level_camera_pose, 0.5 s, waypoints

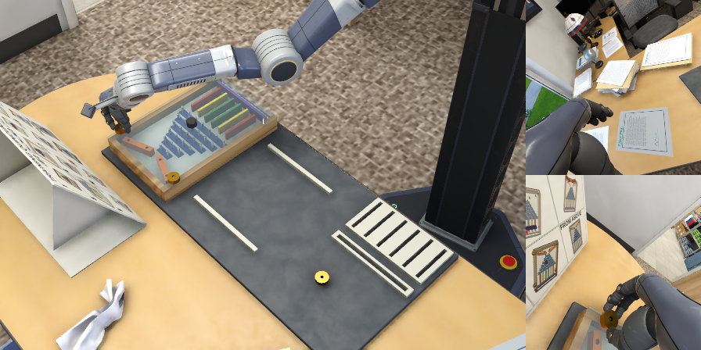R -373 1119 1122, 0 100 0, -62 0 79, 14, tips 6 32 123, 25 62 125, 4 62 124, -10 43 56, -22 42 51. L 496 776 639, 0 100 0, 58 0 82, 96, tips 15 12 123, 21 -106 124, 4 -106 125, -13 -107 122, -28 -104 102. Base. Camera 1189, -3 76 65, 100 4 0
R407780531500600500438500579014t500500500i500500500m500500500r500500500l500500500 L624694410500600500558500582096t500500500i500500500m500500500r500500500l500500500 B500500500

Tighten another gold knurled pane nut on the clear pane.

R406780530500600500439500579000t513516495i498491497m501493497
